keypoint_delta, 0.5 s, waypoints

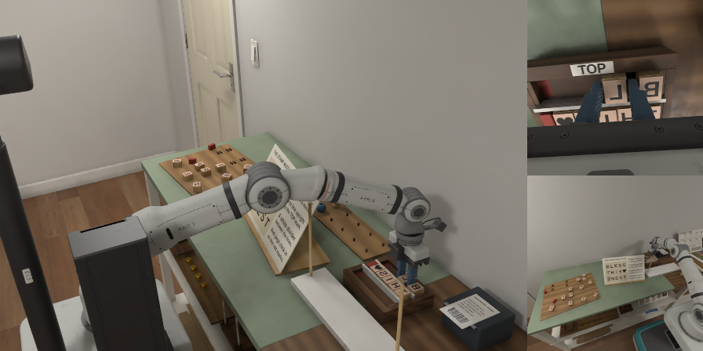R 325 925 1159, 0 100 0, 39 0 -92, 31. Base. Camera 978, -2 46 89, 100 5 0

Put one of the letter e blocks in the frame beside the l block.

R491458509 B500500500
